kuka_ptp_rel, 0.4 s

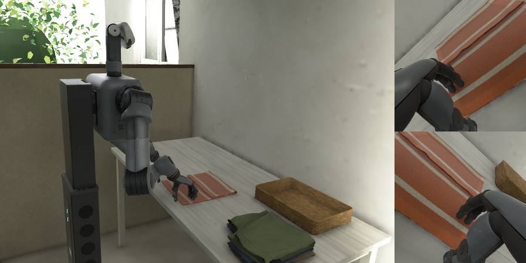R joints -15 38 -56 118 -30 -62 73, 340 -110 830, 2 0 -100, 100 -3 2, 61, tips 17 8 124, 27 86 125, 6 86 124, -16 86 121. L joints -2 50 -66 119 -23 -59 80, 355 119 830, 3 0 -100, -100 9 -3, 62, tips 17 -8 124, 27 -86 124, 6 -86 124, -16 -86 121. Torso joints 781. Base. Camera -355 -1333 1548, 51 82 -27, 86 -52 4

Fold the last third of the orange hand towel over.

R: PTP_REL {A1 -0.02, A2 -0.14, A3 -0.02, A4 -0.73, A5 -0.25, A6 0.55, A7 0.34}
R: GRIP(61.5)
L: PTP_REL {A1 0.03, A2 -0.26, A3 -0.01, A4 -0.79, A5 0.08, A6 0.58, A7 0.13}
L: GRIP(62.0)
